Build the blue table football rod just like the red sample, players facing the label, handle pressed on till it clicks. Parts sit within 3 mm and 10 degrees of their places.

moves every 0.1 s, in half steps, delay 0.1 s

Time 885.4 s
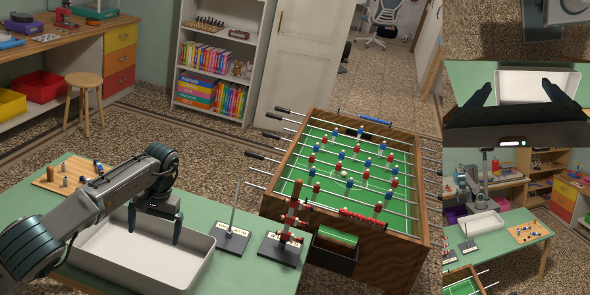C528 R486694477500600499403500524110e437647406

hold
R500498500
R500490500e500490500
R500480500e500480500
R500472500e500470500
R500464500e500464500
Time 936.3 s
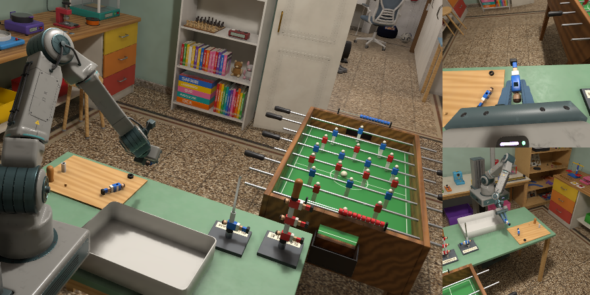C528 R472706595525571566593500464017e401598541

R564476477500540500500
R562476478500540500500
R560476479499540498500
R562476476499540498500
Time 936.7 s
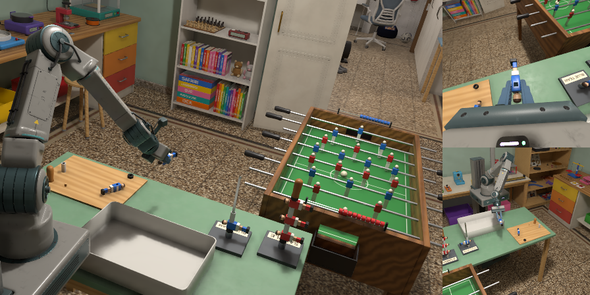C528 R485701591543571556579501439017e402596539

R562476476500540500500
R563476476498540501500
R562476476498540501500
R562476476500540500500
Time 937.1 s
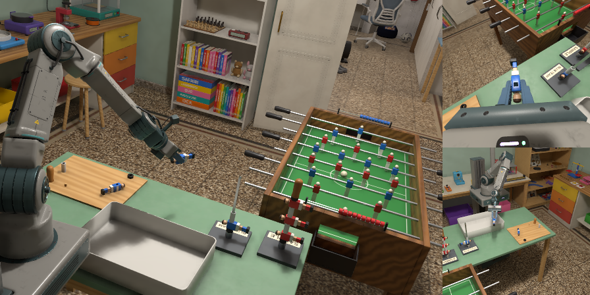C528 R499696586557571541559500419017e406594537

R559476475500540500500
R559476475500540500500
R559476475500542500500
R559476475500540500500
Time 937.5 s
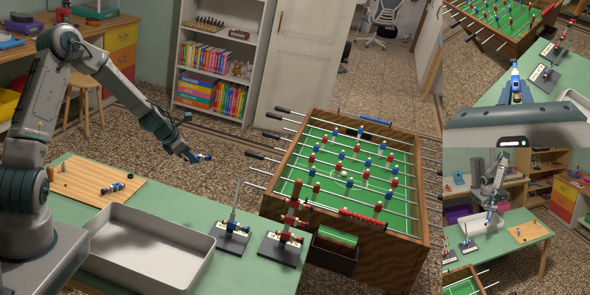C528 R511691580566571523533500406017e413593535

R557476476500540500500
R556476474500540500500
R556476474500540500500
R556476474500540500500
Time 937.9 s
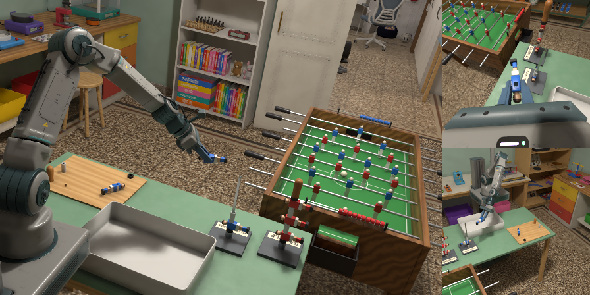C528 R523686575570571503504500400017e421595535

R555476477500540500500
R553476477499538498500
R548480479499534498500
R533486485500524500500
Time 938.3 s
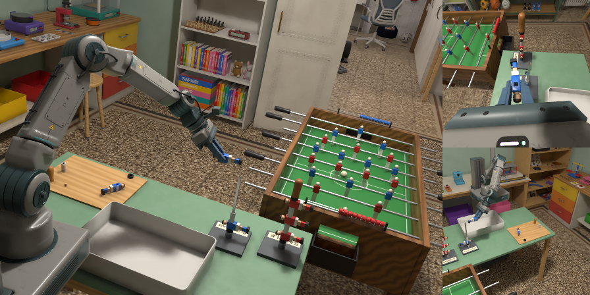C528 R534681570569571483476500403017e429600538

R518492491500514500500
R507496495
hold
hold
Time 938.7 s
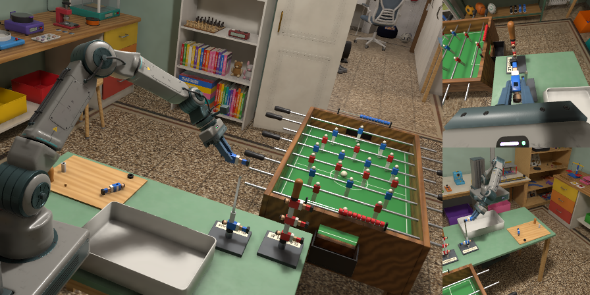C528 R537680568567571477468500405017e431601539

hold
hold
R512500487
R525500471
R538500455
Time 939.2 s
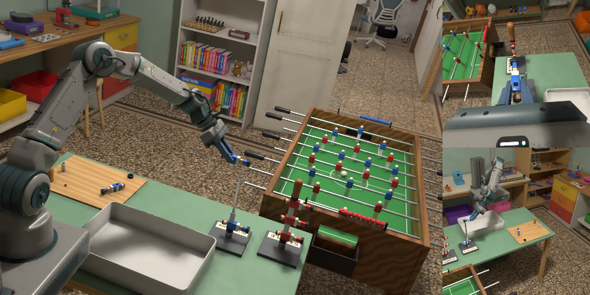C528 R540680566567571477468500405017e432601538

R541502452
R534510459499502498500
R523518472
R510522488
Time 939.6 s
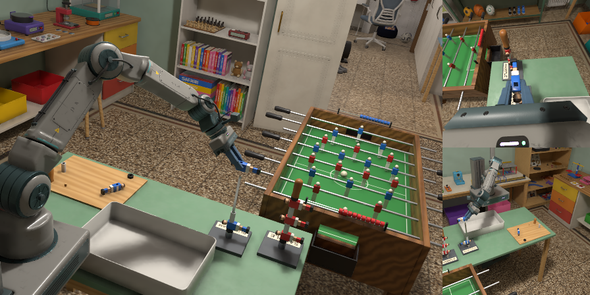C528 R547682558567570476467500406017e437601536

R503520497
R500518500
R500518500
R500524500e499514515
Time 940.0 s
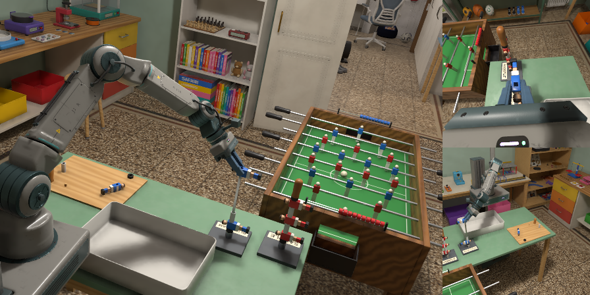C528 R547686557567570476467500406017e437603538

R500536500
R498560501
R500584500
R500598500
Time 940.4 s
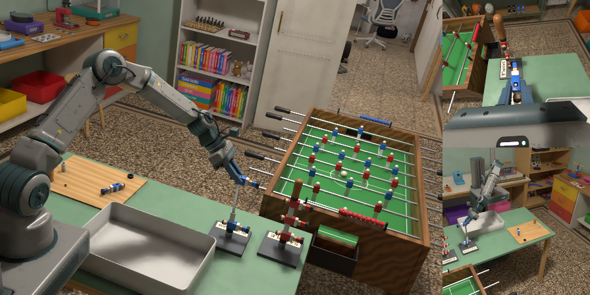C528 R547698557567570477467500406017e438610543

R500600500
R500594500
R500584500
R500560500
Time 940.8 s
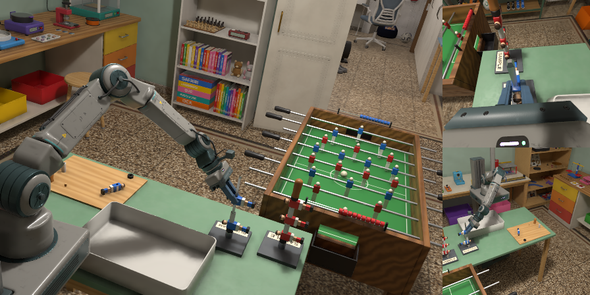C528 R547717557567570476467500406017e441623550

R500536500
R500514500
R499506498
hold
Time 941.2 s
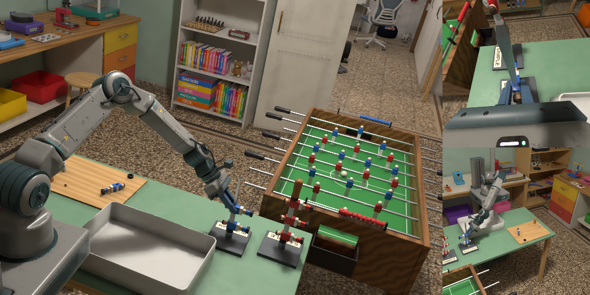C528 R547722557567570477467500406017e441626551

hold
R500500500500500500520
hold
hold
hold
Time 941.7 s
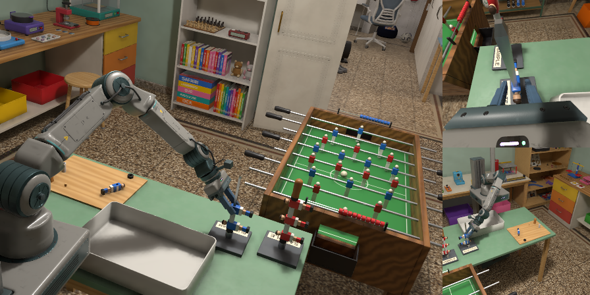C528 R547722557567570477467500406037e441626551

R498498501
R487486505
R471472509
R445458519
R423454530501498502500e434454500
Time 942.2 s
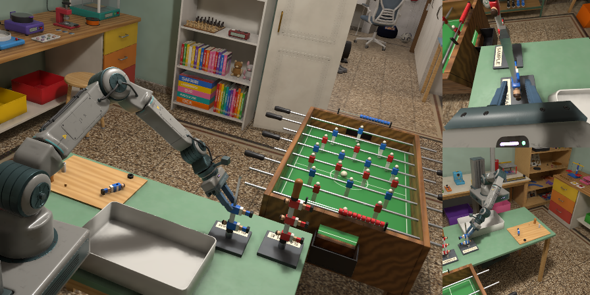C528 R542717559567570477467500406037e436621551

R408474540501496504500e427464505
R401498544501494504500
R398514548500492506500
R396514548500492506500
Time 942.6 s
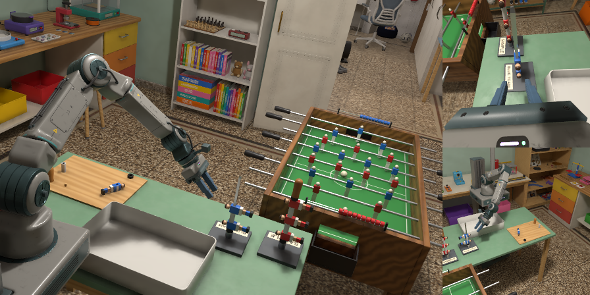C528 R522715568566572480471500404037e421615553

R396514547500492506500
R396516547501492504500
R396516547502494506500
R396516547500494506500
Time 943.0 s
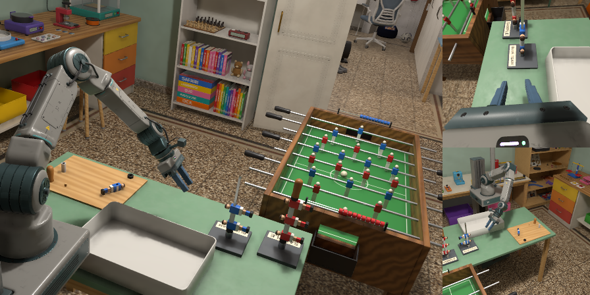C528 R500718578565575485477500403037e407614553

R398516546500492506500e440500500
R396516548500492506500
R396516547500492504500
R396516548502492506500
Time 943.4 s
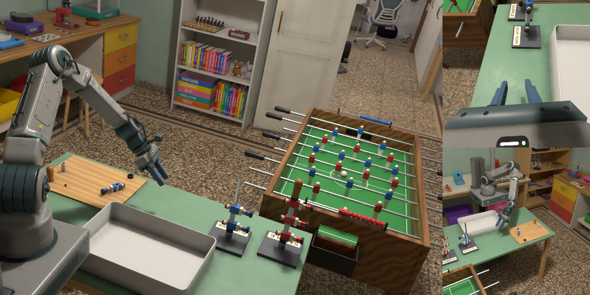C528 R479721588563577489482500402037e395614553

R396516547502492506500
R396514548500492506500
R396516547500492506500
R398516546500494506500
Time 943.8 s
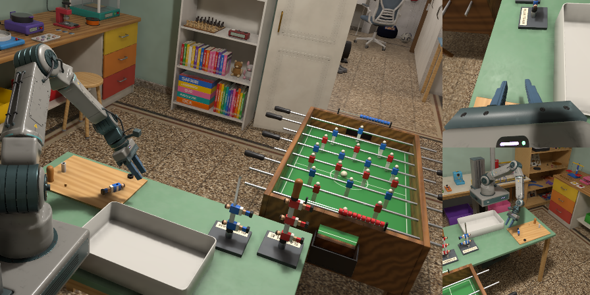C528 R457724598560580493488500401037e386614552

R396516547500492504500e456516498
R396514547500492504500e456520498
R396516547500492506500e461520498
R398514548502492506500
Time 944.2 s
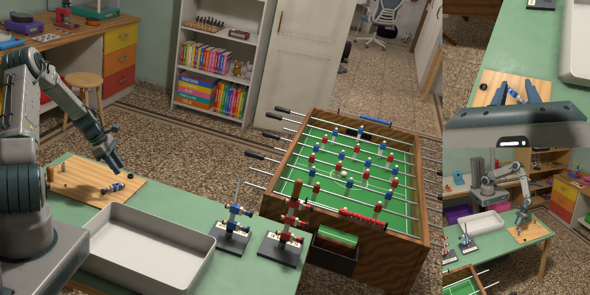C528 R435727608557582496493500400037e378618551

R398516546500492506500
R396516547500492506500
R396516547500492506500
R396516547500492504500
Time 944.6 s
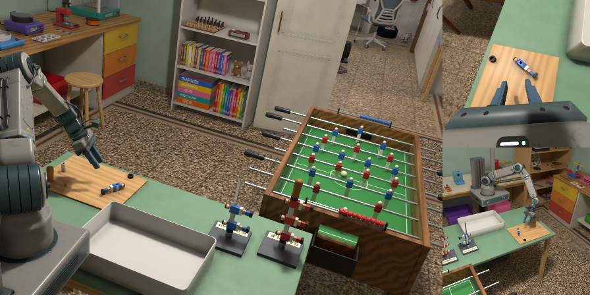C528 R414731617554584499499500400037e371624552

R396514547500492504500
R398514546500492506500
R401514544500494506500
R409514542500494506500
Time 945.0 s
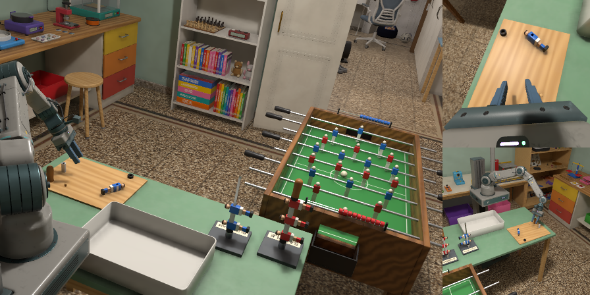C528 R393734627551586502504500400037e367633554

R431512531501494504500
R456506519501496502500
R479502508
hold
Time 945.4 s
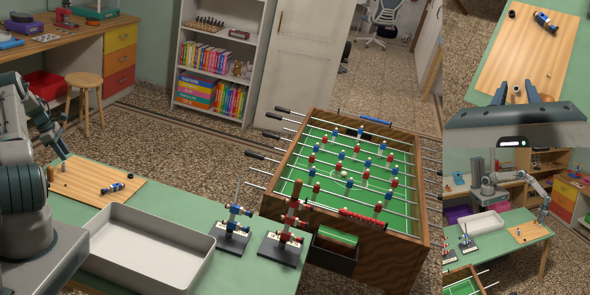C528 R382735632550587503507500400037e365639555

hold
R500500500
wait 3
R501514502e493512498
R501532502
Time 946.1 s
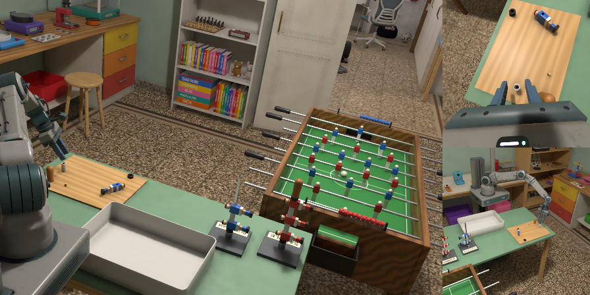C528 R382735632550587503507500400037e364640555

R498550501
R500558500
R501548502
R501532502
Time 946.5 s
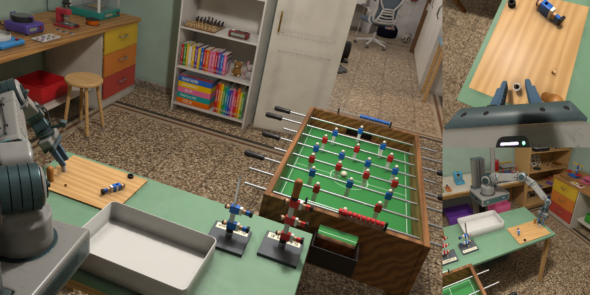C528 R382746632550587503507500400037e364648557

R500514500
hold
hold
R500500500
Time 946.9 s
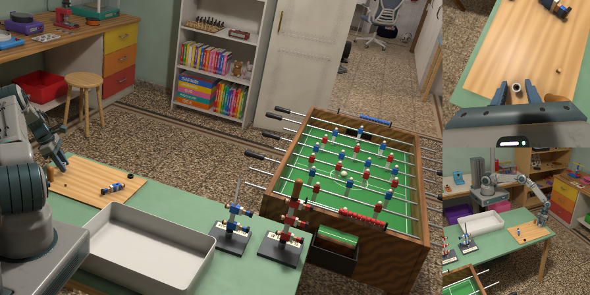C528 R382749632550587503507500400037e364650557

R500500500500498500463
hold
hold
hold
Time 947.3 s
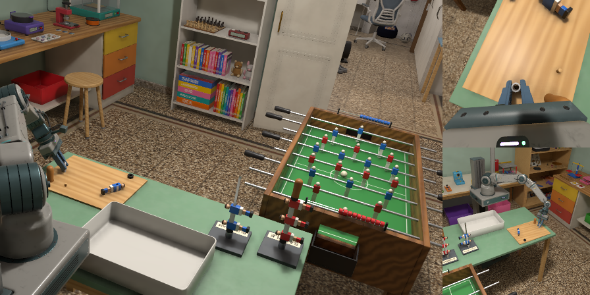C528 R382749632550587504508500400017e364649557

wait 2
R500482500
R502458499
R511430496500502500500
R525416488500506500500
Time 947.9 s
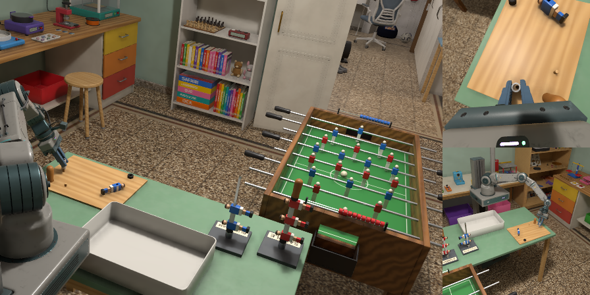C528 R383741632550587504507500400017e364643556

R555424475500512500500
R582442462500516500500
R597458456500518500500
R599462457500518500500e532444488
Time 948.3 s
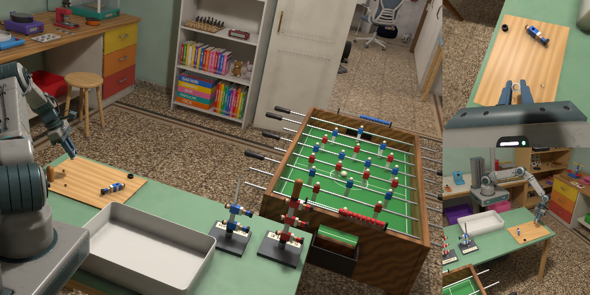C528 R397728625550587499497501400017e369627553

R599464456499520498500
R599466456500520500500
R600466455500520500500
R600464455498518501500
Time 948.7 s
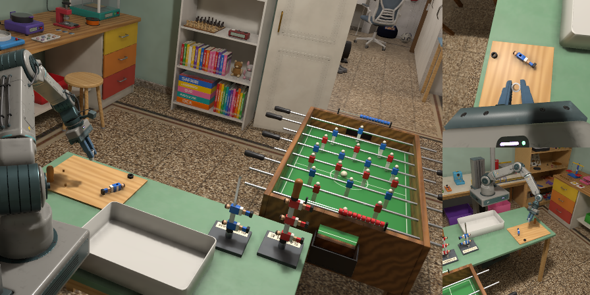C528 R418721616549587493483501401017e377617551

R599464456497518499500
R599464456499520498500
R599466456500520500500e539470491
R599464456500518500500
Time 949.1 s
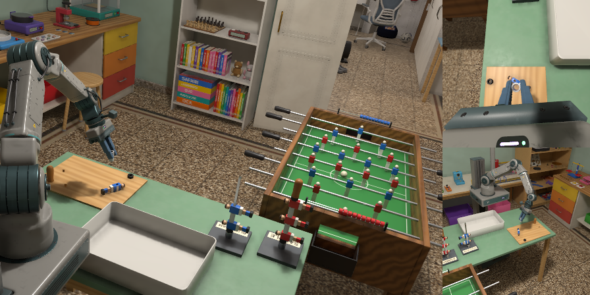C528 R438714606548587485470500405017e386610549

R599464456500518500500
R599464456500520500500
R599464456500520500500
R599466456499518498500
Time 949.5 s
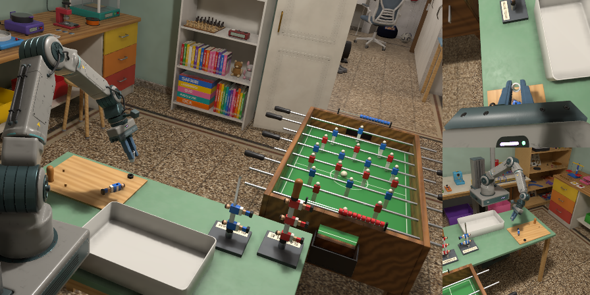C528 R458706597545587479457500410017e397604546

R599466456499518498500
R599464456500520500500
R599464456500520500500e549494494
R599464456500518500500e547498495
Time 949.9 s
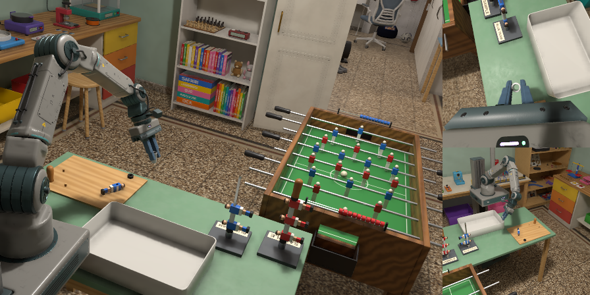C528 R479699588542587473445500416017e408602545

R597466456500518500500
R599464456500518500500
R598464454499518498500
R599466456499518498500
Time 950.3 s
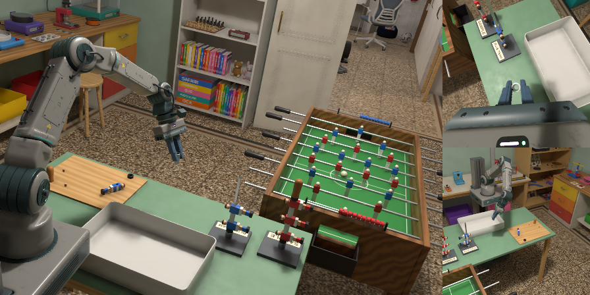C528 R499692578538587468435500424017e419602543

R597466456500520500500
R599466456500520500500
R599464456500518500500
R597466456500518500500
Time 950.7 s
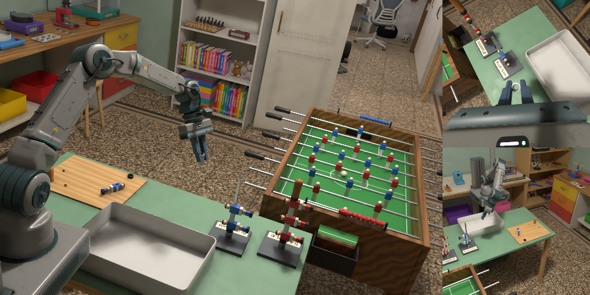C528 R519685569533587463425500434017e433605541

R593466458500518500500e566530494
R587470458499516498500
R566476470499512498500
R542484482499508498500
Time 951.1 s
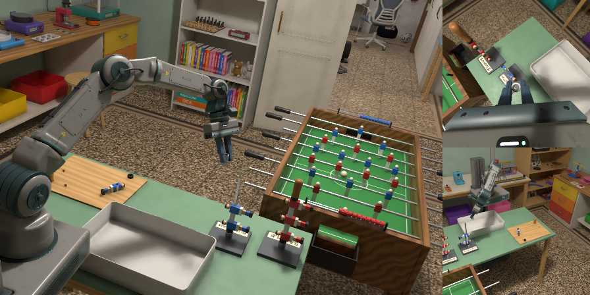C528 R536678561529586459418500443017e446611540

R519494493
hold
hold
hold
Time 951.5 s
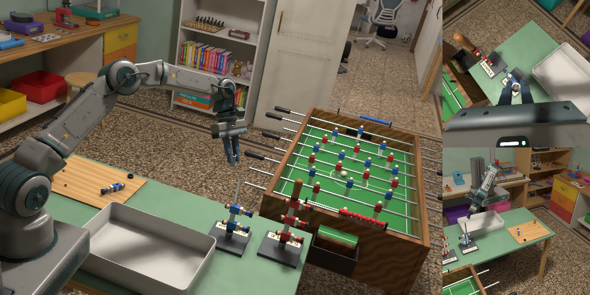C528 R539678560528586458417500444017e448612539

hold
R516500492503500501500
R532502483
R541510480501500504500
R537518484501500502500
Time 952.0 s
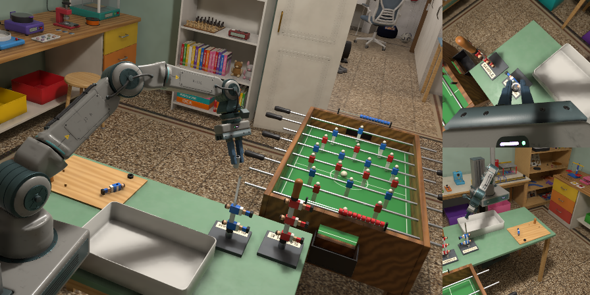C528 R544678558527587459417500444017e452614538

R522522491
R507522497
R500520500
R498518501
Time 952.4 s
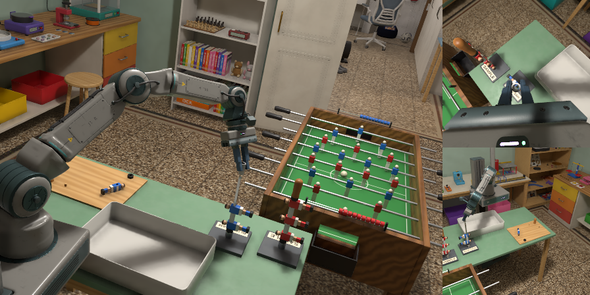C528 R547683556527587459417500444017e455617538

R500516500
R500520500
R500536500
R500556500
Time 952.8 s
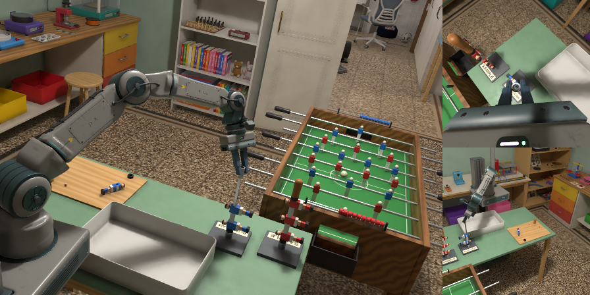C528 R547688556527587459417500444017e455618539

R500580500
R500590500
R500590500e508542521
R500580500
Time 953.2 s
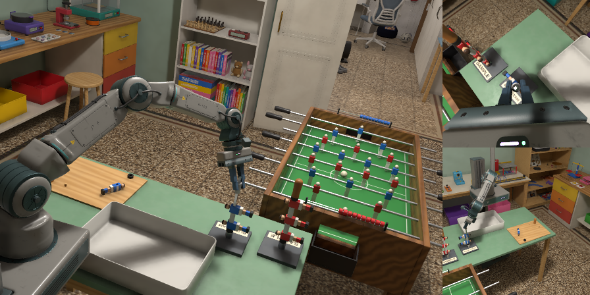C528 R547705556527587459417500444017e457625542

R500558500
R500534500
R500514500
hold
